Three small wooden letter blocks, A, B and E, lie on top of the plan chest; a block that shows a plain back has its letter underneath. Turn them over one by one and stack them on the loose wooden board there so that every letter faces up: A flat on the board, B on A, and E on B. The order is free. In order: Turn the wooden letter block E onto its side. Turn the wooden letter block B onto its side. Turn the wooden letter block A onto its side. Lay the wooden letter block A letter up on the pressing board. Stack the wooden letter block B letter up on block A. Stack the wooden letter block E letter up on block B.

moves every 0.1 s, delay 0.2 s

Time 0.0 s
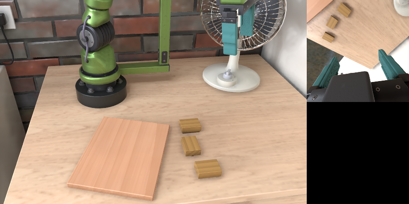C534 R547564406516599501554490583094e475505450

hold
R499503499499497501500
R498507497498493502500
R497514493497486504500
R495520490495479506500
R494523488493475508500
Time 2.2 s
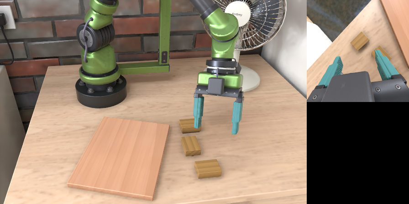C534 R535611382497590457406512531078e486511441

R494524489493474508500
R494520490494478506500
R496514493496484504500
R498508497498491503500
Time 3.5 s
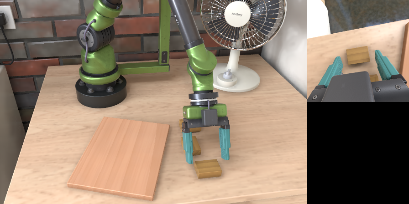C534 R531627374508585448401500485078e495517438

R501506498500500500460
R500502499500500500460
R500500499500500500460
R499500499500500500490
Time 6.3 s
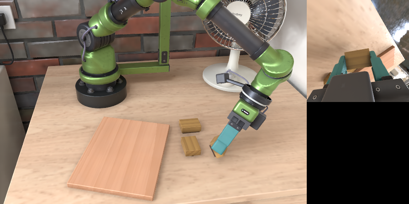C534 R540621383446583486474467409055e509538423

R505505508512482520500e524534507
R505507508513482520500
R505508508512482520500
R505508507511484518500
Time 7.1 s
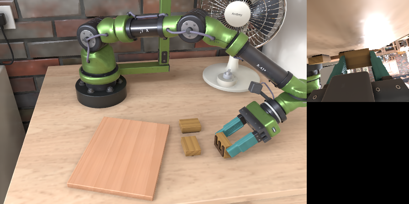C534 R544627389419554477526498404055e526565432

R500503500500499500500
hold
hold
R500500500500501500523
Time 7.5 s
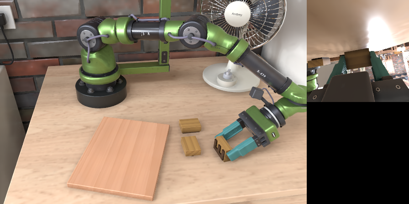C534 R544629389419553476528499404055e526566432

hold
R500500500500500500500
hold
hold
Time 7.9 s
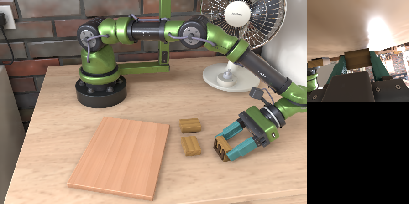C534 R544629389418553476528499404055e526566432

hold
hold
hold
R502495500
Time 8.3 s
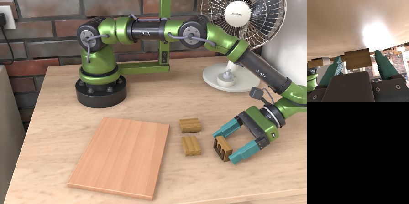C534 R544629389419553476528499404078e526566432

R504488501
R506479503500500499500
R506474505501500496500e495479500
R500479508503501488500e482457488
R493488512505502481484e467442479
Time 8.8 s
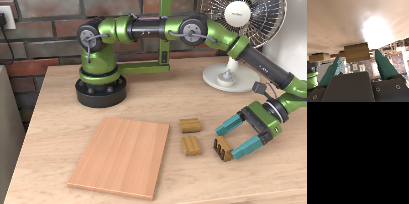C534 R546622390419554476528499404078e525561433

R489497516506502475500
R486503518506502472500
R485505519506503471500
R485506518507503471500
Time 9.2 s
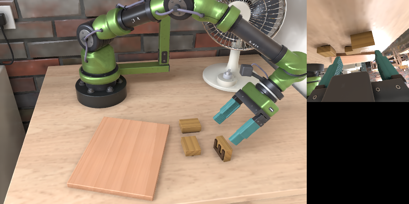C534 R541619397444581483525498403075e507536423

R484506518507503471500
R484505518507503471500
R484506518507502471500
R484506517507502471500
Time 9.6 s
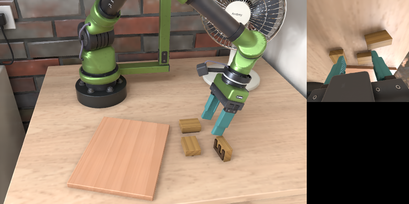C534 R535621404479598493520497402062e482518422

R485506517507502471500e450487504
R485506516506502473500e451495497
R488504512505501479500e460501493
R492502508503501486500
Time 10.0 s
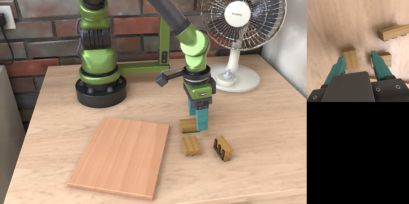C534 R527624413527596503515499401062e460512424

R496501503502500493500
R499500501501500498500
hold
R500501500500500500500
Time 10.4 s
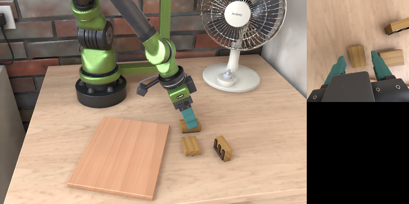C534 R525624415540591506514500401062e452513422

hold
R500500500
R500501500
R501505500
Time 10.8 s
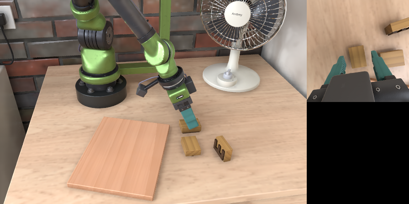C534 R525624415540591506514500401062e452513422

R501511501
R502513501
R502513501500500500460
R501510500500500500460
